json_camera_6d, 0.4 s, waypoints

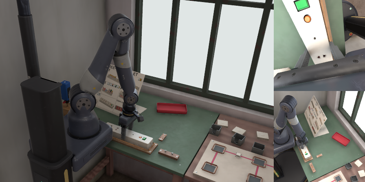R -52 219 1432, -10 87 48, -49 38 -78, 57. Base. Camera 882, 3 -89 -45
{"arm": {"position": [-0.052, 0.219, 1.432], "rotation": [0.864, 0.312, -0.395, -0.494, 0.376, -0.784], "gripper": 0.057}, "base": [0.000, 0.000, 0.000]}

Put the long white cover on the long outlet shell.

{"arm": {"position": [-0.051, 0.219, 1.432], "rotation": [0.864, 0.319, -0.391, -0.494, 0.379, -0.782], "gripper": 0.072}, "base": [0.000, 0.000, 0.000]}
